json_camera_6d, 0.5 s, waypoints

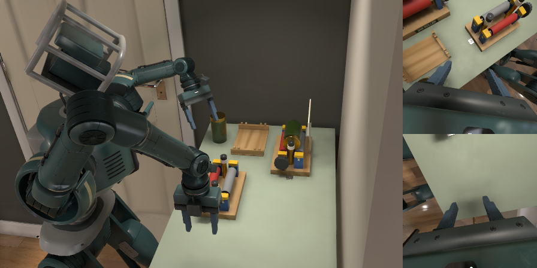R 1 240 1154, 10 84 53, 97 5 -25, 58. L 11 -43 1590, 34 94 6, -86 34 -38, 82. Base. Camera 957, -9 -84 -53
{"right": {"position": [0.001, 0.240, 1.154], "rotation": [0.233, -0.535, 0.812, 0.968, 0.045, -0.248], "gripper": 0.058}, "left": {"position": [0.011, -0.043, 1.590], "rotation": [0.379, -0.078, -0.922, -0.860, 0.339, -0.382], "gripper": 0.082}, "base": [0.000, 0.000, 0.000]}

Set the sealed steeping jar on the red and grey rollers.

{"right": {"position": [-0.019, 0.283, 1.090], "rotation": [0.203, -0.528, 0.824, 0.975, 0.029, -0.222], "gripper": 0.058}, "left": {"position": [0.006, -0.090, 1.689], "rotation": [0.476, -0.426, -0.769, -0.613, 0.466, -0.638], "gripper": 0.082}, "base": [0.000, 0.000, 0.000]}
